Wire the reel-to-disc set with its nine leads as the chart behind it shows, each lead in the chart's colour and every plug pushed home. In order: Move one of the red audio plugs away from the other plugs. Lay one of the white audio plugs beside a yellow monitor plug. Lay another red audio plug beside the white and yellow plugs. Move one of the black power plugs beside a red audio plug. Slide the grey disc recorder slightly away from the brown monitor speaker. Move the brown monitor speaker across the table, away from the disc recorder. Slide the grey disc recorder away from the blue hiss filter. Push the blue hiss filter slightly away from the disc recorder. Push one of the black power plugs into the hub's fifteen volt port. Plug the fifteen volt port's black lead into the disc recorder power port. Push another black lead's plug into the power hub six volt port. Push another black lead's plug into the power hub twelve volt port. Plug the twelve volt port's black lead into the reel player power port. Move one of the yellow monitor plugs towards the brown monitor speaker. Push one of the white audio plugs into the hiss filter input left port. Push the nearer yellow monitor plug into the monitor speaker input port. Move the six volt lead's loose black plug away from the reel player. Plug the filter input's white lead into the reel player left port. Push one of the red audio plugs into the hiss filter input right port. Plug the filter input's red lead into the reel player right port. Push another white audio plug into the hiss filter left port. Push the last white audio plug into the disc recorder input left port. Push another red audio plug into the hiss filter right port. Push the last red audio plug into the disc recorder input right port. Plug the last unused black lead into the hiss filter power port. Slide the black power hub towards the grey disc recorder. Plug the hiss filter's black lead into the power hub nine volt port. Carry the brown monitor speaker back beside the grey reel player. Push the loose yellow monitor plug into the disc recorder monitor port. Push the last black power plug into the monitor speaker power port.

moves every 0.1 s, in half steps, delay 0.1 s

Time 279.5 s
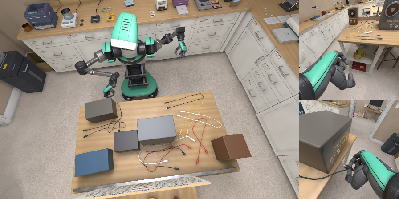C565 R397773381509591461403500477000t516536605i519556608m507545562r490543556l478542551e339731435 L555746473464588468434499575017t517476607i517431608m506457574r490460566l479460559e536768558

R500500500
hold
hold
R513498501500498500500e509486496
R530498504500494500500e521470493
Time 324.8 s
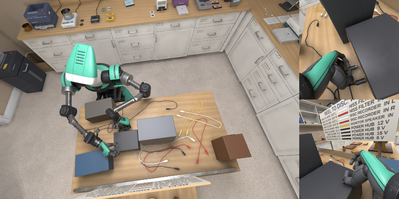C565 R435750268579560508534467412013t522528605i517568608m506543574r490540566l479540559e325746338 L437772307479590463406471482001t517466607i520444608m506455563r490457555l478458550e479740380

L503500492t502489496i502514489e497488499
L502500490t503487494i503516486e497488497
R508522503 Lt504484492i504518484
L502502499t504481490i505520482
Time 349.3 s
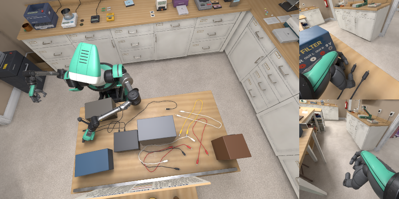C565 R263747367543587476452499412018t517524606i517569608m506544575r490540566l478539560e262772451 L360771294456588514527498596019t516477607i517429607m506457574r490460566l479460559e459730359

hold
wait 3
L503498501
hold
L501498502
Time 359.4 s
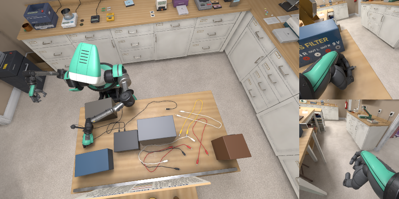C565 R263747367543587476452499412018t517524606i517569608m506544575r490540566l478539560e262772451 L357776281455589495485499599001t518466606i519443607m507457571r490460563l479461557e447727355

L500484500m500500497r500500497
Li505523483m500500497r500500497l500500498
Lm500500497r500500497l500500498
hold
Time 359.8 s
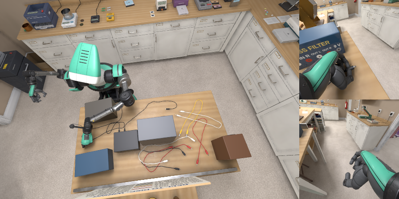C565 R263747367543587476452499412018t517524606i517569608m506544575r490540566l478539560e262772451 L357773281455589495485499599000t517465606i519443608m507457567r491460560l479461554e447726355

Lm500500497r500499498l500499498
L501498502
L508490508503496501500
L518480516503488501500i506523481m500499499r499499499l500499499
L530464528503478501500e521468517
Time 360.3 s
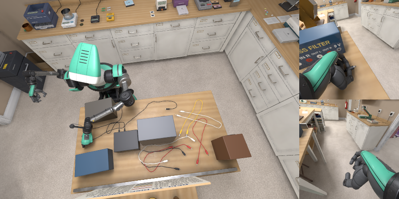C565 R263747367543587476452499412018t517524606i517569608m506544575r490540566l478539560e262772451 L357772282455589495485498599000t517465606i519443609m507457564r491459557l479460552e448725355

L539454540504470500500e526456524
L547446547507466501500m500499499r500498499l500499499
L550448548507466501500
L556452543507464501500
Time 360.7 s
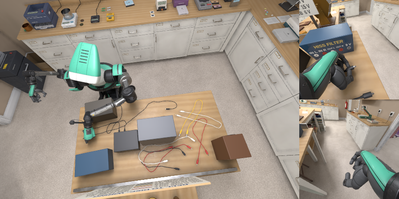C565 R263747367543587476452499412018t517524606i517569608m506544575r490540566l478539560e262772451 L365764289455589488466495594000t517465606i518443608m507455563r490458557l478459551e453718360

L561462539507464501500
L570476535506464504500e538480531
L578490529506464504500e540486532
L585498524506464504500e543492534
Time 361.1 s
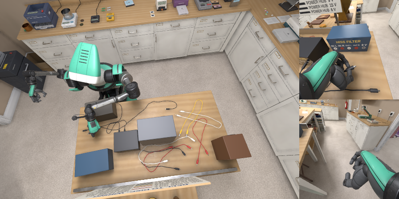C565 R263747367543587476452499412018t517524606i517569608m506544575r490540566l478539560e262772451 L379755298457588479440490580001t517465606i518443608m507455562r490457556l478458551e463712368

L585500524506464504500
L585500524506464504500
L585500524505464502500
L585500524504464505500
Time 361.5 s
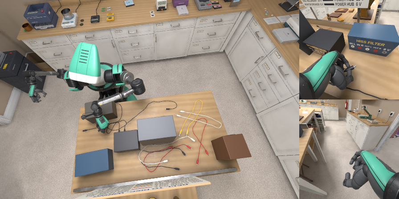C565 R263747367543587476452499412018t517524606i517569608m506544575r490540566l478539560e262772451 L395755302459587472425485564001t517465606i518443608m507455562r490457556l478458551e470712373

L585500524504464505500e541506539
L585502524504464505500e537506539
L585500524504464505500e532506538
L582502523504464505500
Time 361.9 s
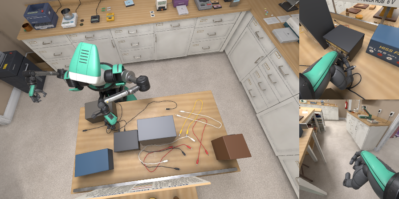C565 R263747367543587476452499412018t517524606i517569608m506544575r490540566l478539560e262772451 L413755307464586464412481542001t517465606i518443608m507455562r490457556l478458551e479714381

L580506524502464505500
L576522524502464505500
L570534524502464505500
L563546525501464506500
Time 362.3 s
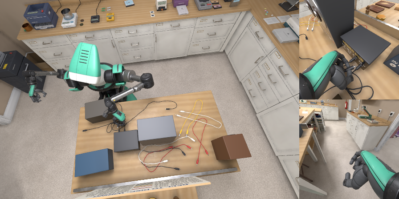C565 R263746367543587476452499412018t517524606i517569608m506544575r490540566l478539560e262772451 L430757312470585457405476518001t517465606i518443608m507455562r490457556l478458551e486718389

L559552524500464504500
L550552515500468504500e515518520
L543542503500474504500
L527526492501484502500
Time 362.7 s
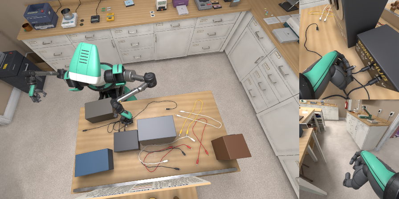C565 R263746367543587476452499412018t517524606i517569608m506544575r490540566l478539560e262772451 L442767316478584451404472494001t517465606i518443608m507455562r490457556l478458551e491724394

L514516487500492500500
L504506489
hold
hold
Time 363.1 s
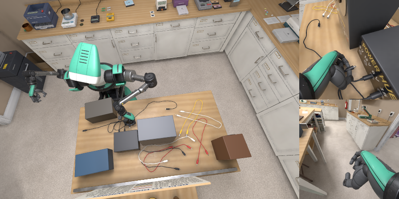C565 R263747367543587476452499412018t517524606i517569608m506544575r490540566l478539560e262772451 L446772314481584449405471487001t517465606i518443608m507455562r490457556l478458551e491725394

hold
hold
R514494492500496500500
R531488480499490498500
R555482465499484498500
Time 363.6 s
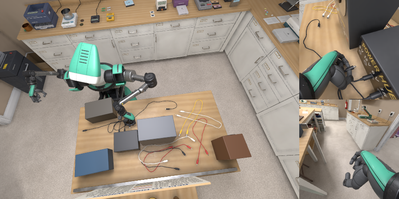C565 R264746366543587476453499412018t517524606i517569608m506544575r490540566l478539560e261772451 L446771314481584449405471487001t517465606i518443608m507455562r490457556l478458551e491725394

R571476453498478496500
R584474448498474496500e457468447
R590476445499474498500
R592484446500476500500
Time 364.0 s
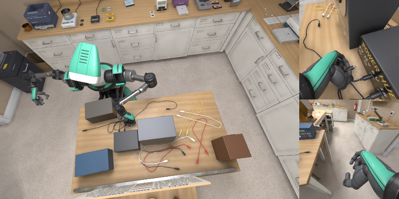C565 R278742358548586483467500406018t517524606i517569608m506544575r490540566l478539560e254766443 L446771314481584449405471487001t517465606i518443608m507455562r490457556l478458551e491725394

R596492449500478500500
R597496451499478503500 Lt504477485
R597498451499478503500e473456424
R596498449499478503500e475454413
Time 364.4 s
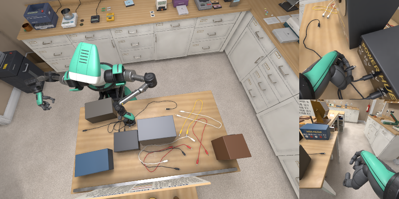C565 R298740348549587491483500401018t517524606i517569608m506544575r490540566l478539560e247756430 L446771314481584449405471487001t517465606i518443608m507455562r490457556l478458551e491725394

R598498449499480503500
R598498450499480503500
R597500451499480503500
R596498449499478503500
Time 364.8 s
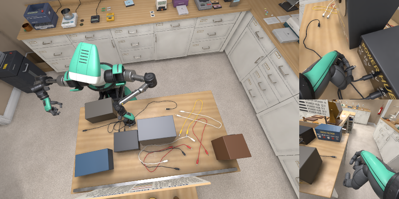C565 R318740338547588499499500400018t517524606i517569608m506544575r490540566l478539560e243745411 L446771314481584449405471487001t518465606i518443608m507455562r490457556l478458551e491725394

R598498449499478503500
R598498450497480503500
R597498451497480503500
R597498451497480503500e550462404
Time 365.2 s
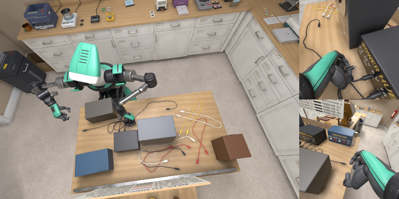C565 R338740328544589507515500401018t517524606i517569608m506544575r490540566l478539560e247736387 L446771314481584449405471487001t518465606i518443608m507455562r490457556l478458551e491725394

R596498449497480503500
R596498449497480503500
R598500449497478503500
R598498449497478503500
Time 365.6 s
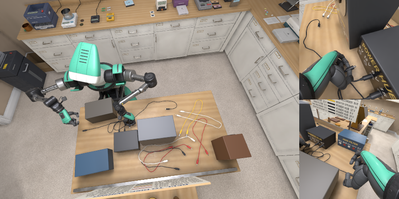C565 R358740318540591513530501405018t517524606i517569608m506544575r490540566l478539560e259729367 L446771314481584449405471487001t518465606i518443608m507455562r490457556l478458551e491725394

R596498449496480502500e580478432
R596498449496480502500e582478442
R596496449496480502500
R597498451496480502500
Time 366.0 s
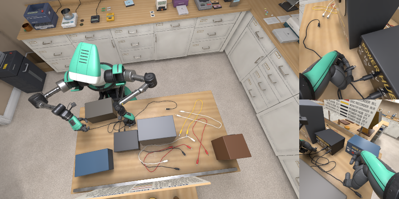C565 R379740308535592518545501411018t517524606i517569608m506544575r490540566l478539560e276725352 L446771314481584449405471487001t518465606i518443608m507455562r490457556l478458551e491725394

R596500449495480504500
R596500449495480504500
R596498449496480502500
R594504450496484500500
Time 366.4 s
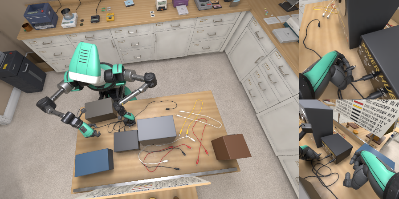C565 R401740297528593522560501420018t517524606i517569608m506544575r490540566l478539560e304723341 L446772314481584449405471487001t518465606i518443608m507455562r490457556l478458551e491725394

R592512451496488500500e612496492
R592520451e618500501
R588524453498498501500e626508513
R575534461e609508520
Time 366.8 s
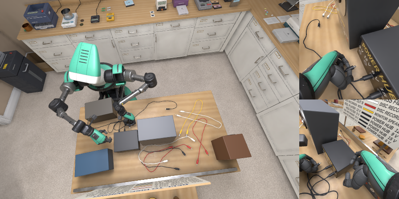C565 R419742289526594524566501425018t517524606i517569608m506544575r490540566l478539560e323723340 L446772314482584449405471487001t518465606i518443608m507455562r490457556l478458551e491725394

R554538470e584506522
R529532481
R509524490
R498514495
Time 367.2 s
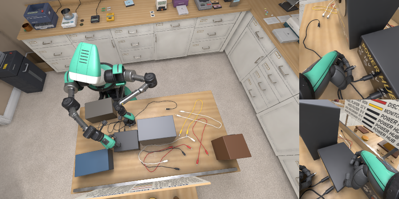C565 R431749283525594524567501425018t517524606i517569608m506544575r490540566l478539560e342725344 L447771314481584449405471487001t518465606i518443608m507455562r490457556l478458551e491725394

hold
hold
R500498500
R500500500
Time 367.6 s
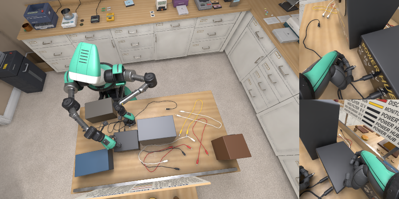C565 R431751282526594523566500425018t517524606i517569608m506544575r490540566l478539560e341726344 L446771314481584449405471487001t518465606i518443608m507455562r490457556l478458551e491725394

R500506500
R500510500
R498512501
R498512501
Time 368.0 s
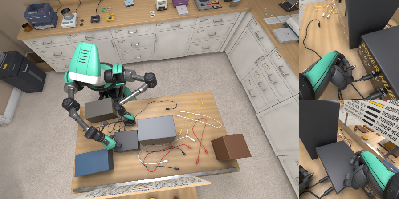C565 R431753282526594523566500425018t517524606i517569608m506544575r490540566l478539560e341727344 L446771314481584449405471487001t518465606i518443608m507455562r490457556l478458551e491725394

R500514500
R500518500
R500520500
Ri499500500
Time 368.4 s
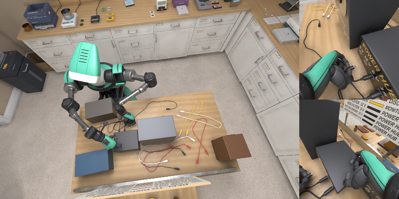C565 R431753283526594523566500425017t517525605i517570607m506544575r490540566l478539560e340728343 L446771314481584449405471487001t518465606i518443608m507455562r490457556l478458551e491725394

R501520497t500499502
R501522497i499499501
Rt500501501i500499500m500500499
Rt500503501i501496500m500500497r500500498l501500498
Rt500506500i501493499r500500497
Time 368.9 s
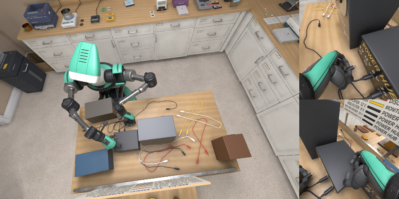C565 R431753283526594523566500425017t518525604i517570606m506544574r490540566l478539560e340728343 L446771314481584449405471487001t518465606i518443608m507455562r490457556l478458551e491725394

Rm500500497l501500497
Rm500500497r500500497 L503500497
Rt499503501i500499500m500500497r500500497l500500498 L503500492503502501500
Rt499501502i499501501m500500497r500500497l500500498 L505500487
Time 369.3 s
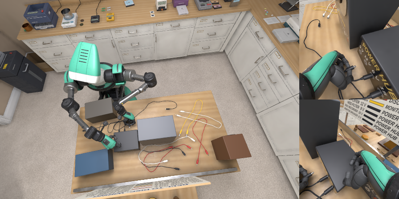C565 R431754283526594523566500425013t518527604i518565606m506544571r490540563l479539557e339728343 L446771314481584449405471487001t518465606i518443608m507455562r490457556l478458551e491725394

R505522496i499502501m500500497r500500497l500500498 L504500485504504500500t504478485i506523480
Rt499499502r500501498l500501498 L504500483504504500500
Ri500502501r499502500l500501500 L504502483504504500500
Rt499498502m500500502r499501502l500500501 L506502484504504500500
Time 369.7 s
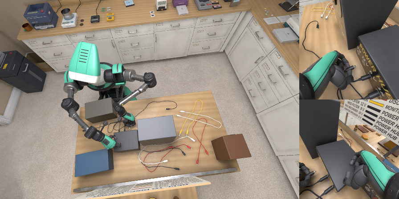C565 R430754283526594523566500425012t518528604i518565606m506544567r491540559l479540554e339728343 L446771312480585451405471488001t518465606i518443608m507455562r490457556l478458551e490724393

Ri500503502l500499502 L506502484504504500500
Ri499503502m500500503r500500502 L505500482503504501500
Rm500500502r500500502l501500502 L504500483503504501500
Rm500500502r500500502 L504502485504502500500
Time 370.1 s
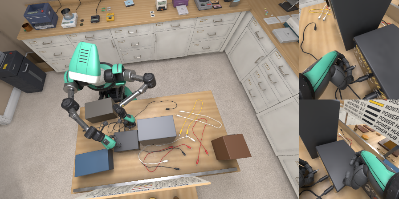C565 R431754283526594523566500425013t518527604i518565606m506544569r490541561l478540556e339728343 L447771310479586454405471490001t518465606i518443608m507455562r490457556l478458551e489724392

Rt499498502 L504502485504502500500
Ri499504502m500500502r500500501 L504502485504504500500
R505524496l500500501 L504502485503504501500
L505502487503502501500
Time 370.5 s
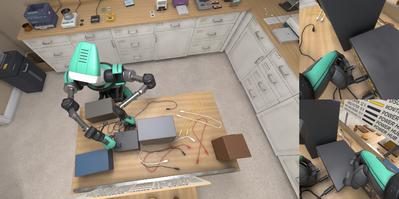C565 R431754283526594523566500425013t518527604i518565605m506544571r490541563l479540557e339728343 L448770307477588457405471492001t518465606i518443608m507455562r490457556l478458551e488724390

L503502488
Rr500499501 L503500488
L503500488
L503500488
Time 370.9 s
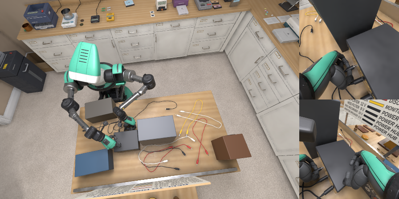C565 R431754283526594523566500425013t518527604i518565605m506544572r490541564l479540558e339728343 L448770306477588458405471492000t518465606i518444608m507455562r490457556l478458551e488724389

L503502497
hold
hold
hold
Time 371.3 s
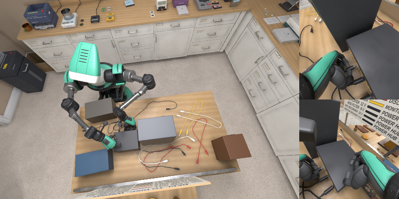C565 R431754283526594523566500425013t518527603i518565605m506544572r490540564l479540558e339728343 L448771306477588458405471492001t518465606i518444608m507455562r490457556l478458551e488724389

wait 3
L501500493500502500500
L502498490
L503498486500500500500
L503500481500498500500
